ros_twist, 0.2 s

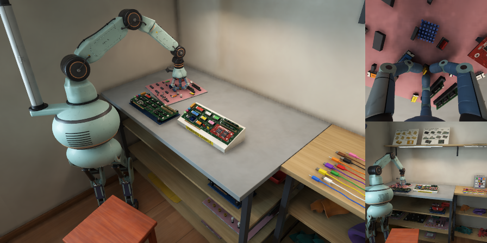R 274 -519 13, 0 0 -100, 44 -90 0, 17, tips 0 -17 133, 14 8 132, -14 8 132. Base. Camera -1304 -469 805, 83 -2 -55, -7 -100 -6

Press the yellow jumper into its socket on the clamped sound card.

twist: {linear: {x: 0.000, y: 0.000, z: 0.000}, angular: {x: 0.00, y: 0.00, z: 0.00}}
gripper: {position: 0.008}
thumb: {thumb_x: 0.000, thumb_y: 0.025, thumb_z: -0.005}
index: {index_x: -0.021, index_y: -0.010, index_z: 0.000}
middle: {middle_x: 0.020, middle_y: -0.009, middle_z: 0.000}
cmd_vel: {linear: {x: 0.000, y: 0.000}, angular: {z: 0.00}}
